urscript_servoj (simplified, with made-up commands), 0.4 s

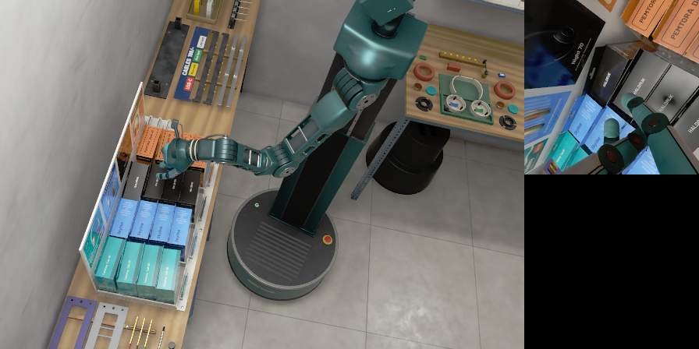R joints 40 25 111 -34 -70 -155, 423 -422 271, 15 -51 -85, -24 82 -53, 36, tips 0 35 135, 19 11 162, -18 11 161. Torso joints 799. Base. Camera 1097 6 1594, -52 -10 -85, -42 90 15
servoj([0.7022, 0.4280, 1.9295, -0.5914, -1.2257, -2.7132])
rq_move(194)
set_thumb([0.000, 0.035, 0.135])
set_index([0.019, 0.011, 0.162])
set_middle([-0.018, 0.011, 0.161])
set_torso([0.799])
set_base([0.000, 0.000, 0.0000])

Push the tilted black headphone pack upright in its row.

rq_move(182)
set_index([0.024, 0.014, 0.162])
set_middle([-0.023, 0.014, 0.161])
